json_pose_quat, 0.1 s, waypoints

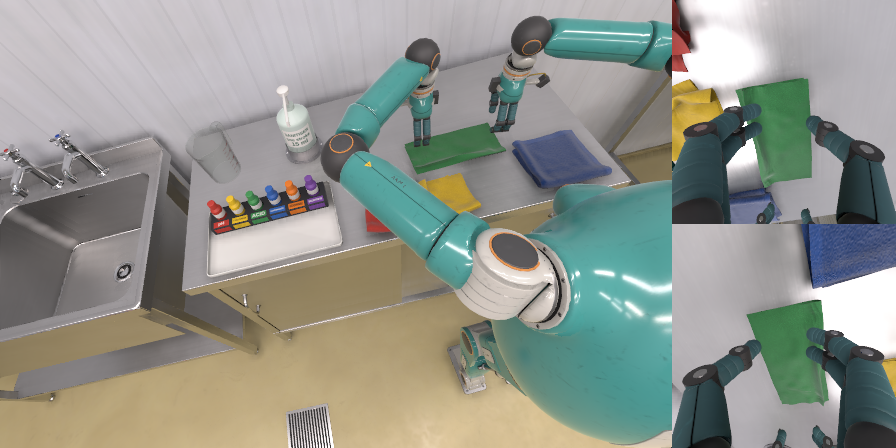R 506 -19 990, 10 3 -99, -98 19 -9, 50, tips 0 -34 145, 12 33 147, -12 33 147. L 527 184 989, 6 -3 -100, 98 -18 7, 49, tips 0 34 145, 12 -33 147, -12 -33 146. Base. Camera -119 417 1665, 53 6 -85, -18 -97 -18
{"right": {"position": [0.506, -0.019, 0.990], "rotation": [0.048, -0.636, 0.770, -0.022], "gripper": 0.050, "thumb": [0.000, -0.034, 0.145], "index": [0.012, 0.033, 0.147], "middle": [-0.012, 0.033, 0.147]}, "left": {"position": [0.527, 0.184, 0.989], "rotation": [0.032, 0.769, 0.638, 0.014], "gripper": 0.049, "thumb": [0.000, 0.034, 0.145], "index": [0.012, -0.033, 0.147], "middle": [-0.012, -0.033, 0.146]}, "base": [0.000, 0.000, 0.000]}

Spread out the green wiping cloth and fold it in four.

{"right": {"position": [0.503, -0.017, 0.989], "rotation": [0.052, -0.605, 0.795, -0.015]}, "left": {"position": [0.531, 0.184, 0.990], "rotation": [0.031, 0.792, 0.609, 0.007]}}
